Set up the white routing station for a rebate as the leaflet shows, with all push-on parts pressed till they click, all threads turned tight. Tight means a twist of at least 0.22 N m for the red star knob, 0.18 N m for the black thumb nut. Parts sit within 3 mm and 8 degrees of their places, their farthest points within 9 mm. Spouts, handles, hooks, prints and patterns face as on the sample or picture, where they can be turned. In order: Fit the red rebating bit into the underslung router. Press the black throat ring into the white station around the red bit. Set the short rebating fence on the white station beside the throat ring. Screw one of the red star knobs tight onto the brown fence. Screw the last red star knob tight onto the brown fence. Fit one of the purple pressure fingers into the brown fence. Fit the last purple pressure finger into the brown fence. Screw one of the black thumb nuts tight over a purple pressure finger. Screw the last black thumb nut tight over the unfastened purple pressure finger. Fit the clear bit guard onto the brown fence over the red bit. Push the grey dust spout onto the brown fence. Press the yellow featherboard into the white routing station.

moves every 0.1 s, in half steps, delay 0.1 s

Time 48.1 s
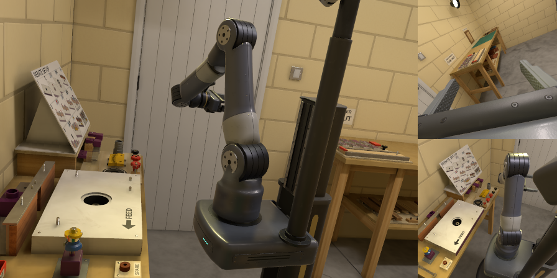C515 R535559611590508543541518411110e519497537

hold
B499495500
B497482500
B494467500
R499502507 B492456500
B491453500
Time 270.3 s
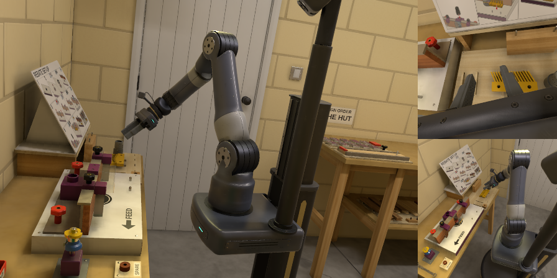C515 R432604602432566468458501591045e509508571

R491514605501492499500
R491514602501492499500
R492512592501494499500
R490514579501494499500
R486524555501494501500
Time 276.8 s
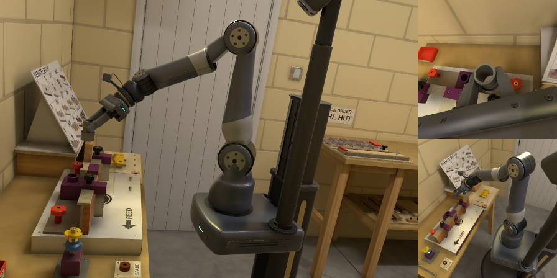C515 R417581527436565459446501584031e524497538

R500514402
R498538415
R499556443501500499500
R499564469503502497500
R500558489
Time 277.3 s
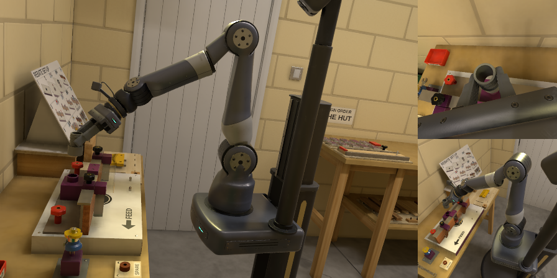C515 R416587503437566459446501584031e521497535

R500546497501500499500
R500530500501500499500
R500518500
hold
hold
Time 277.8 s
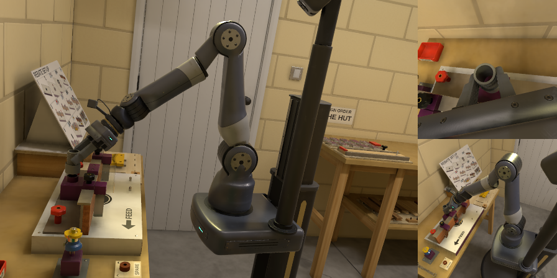C515 R416598501437567461447500585031e513499533

hold
hold
hold
R501500501
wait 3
R501508501
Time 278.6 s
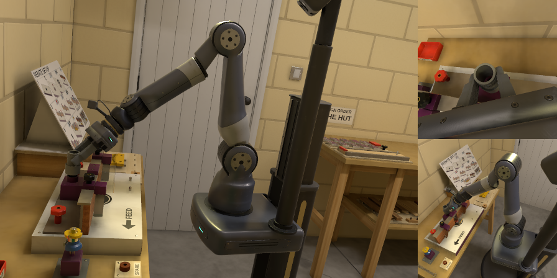C515 R416598502437567461447500585031e513499533

R501516501
R500522503
R500522503
R500520500
R500516500
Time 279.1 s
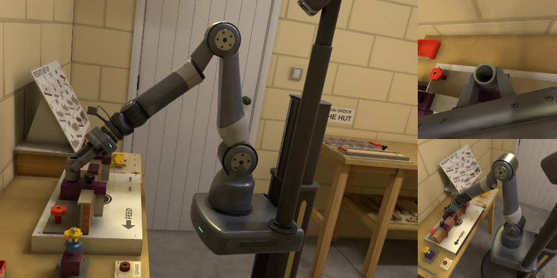C515 R416603502438568461447500585031e509500533

R500514500
R501516501
R500520500
R500524500
R500526500
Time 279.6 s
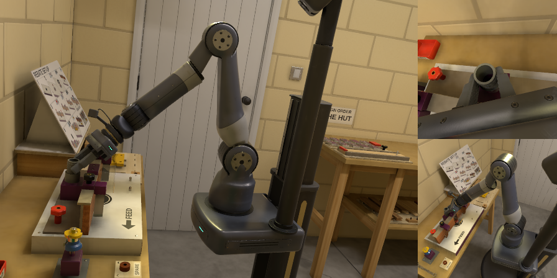C515 R417605502437566460447500585031e507501532

hold
hold
R500516500
R500508500
R500504500
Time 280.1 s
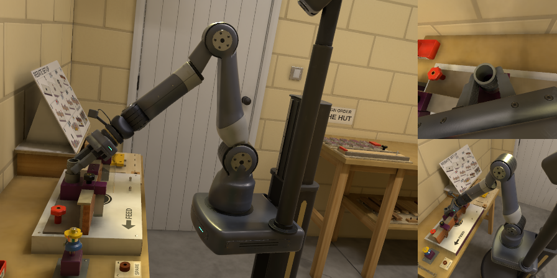C515 R416605502437566460447500585031e507501532

R501500501
R501498501
hold
hold
R501498501500500500500
hold
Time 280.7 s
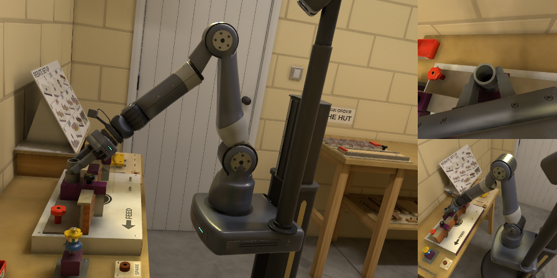C515 R416605502437567461447500585031e508501532

hold
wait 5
R501498501500500500513
hold
R501500501501500499500
hold
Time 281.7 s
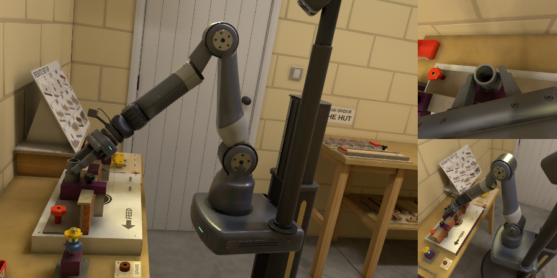C515 R416605502437567461447500585044e508501532

R500500500
hold
hold
R501498501
R509486505
R517472511
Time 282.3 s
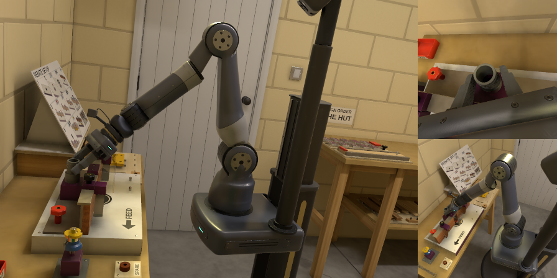C515 R416605502437567461447500585044e508501532

R524456518
R527446524501496499526
R532442542501488499500
R531452563503480500500
R520478586504476499500
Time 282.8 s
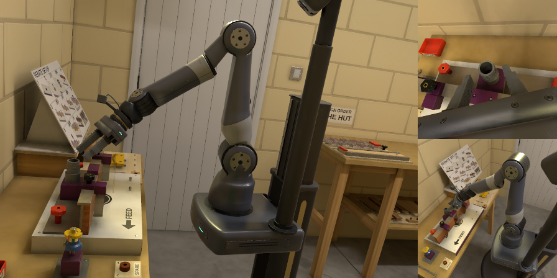C515 R423593507439568459444500583058e522497535

R505506596504474499500
R498524603504472499500
R496528605506472497500
R496528605506470497500
R496530602506470497500
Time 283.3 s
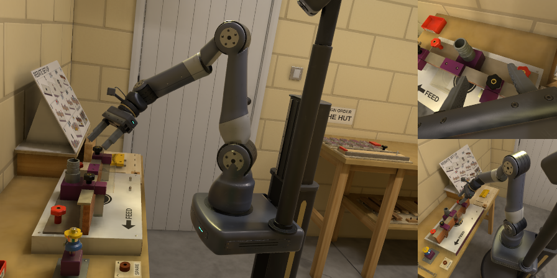C515 R425593533452570448425498567070e516499543

R498530603507470498500
R499528602507470498500
R499528602506470497500
R498528603506468497500
R499528602504468499500
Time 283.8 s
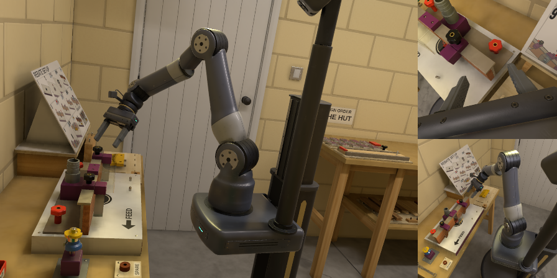C515 R425601561470574440409497542070e499507559

R499528602504470499500
R499528605507470498500
R499528602507470498500
R499528602506470497500
R499528599504470499500
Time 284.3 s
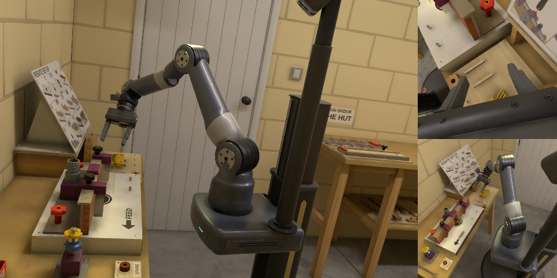C515 R424609589489577437401498514070e487522578

R500534586504472499500
R501540568504474499500
R502542541503476497500
R503538517503482497500
R503532503501490499500
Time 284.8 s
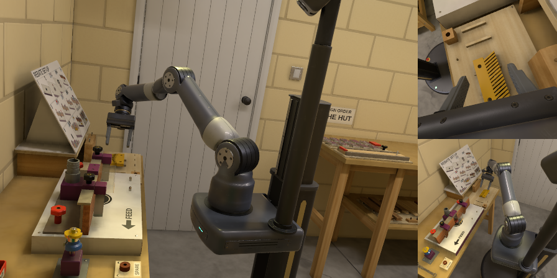C515 R425619610508578438401500488070e478543591

R501524499500496500500
R501514499
hold
hold
hold
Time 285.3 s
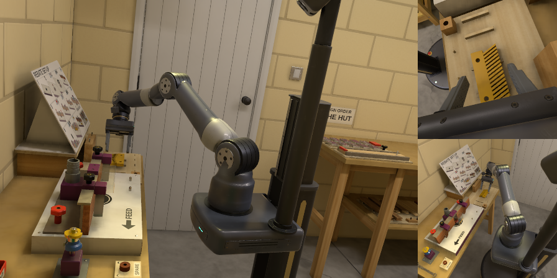C515 R425625610511579439401501483070e476547592

hold
hold
R501498496
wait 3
R503510497
R503524494
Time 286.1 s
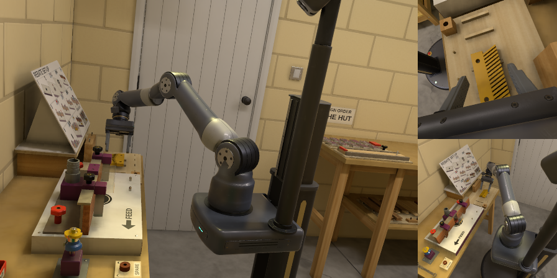C515 R425625610511579439401501483070e476546592

R501528493
R501526493
R503520494
R503514497
R501506499
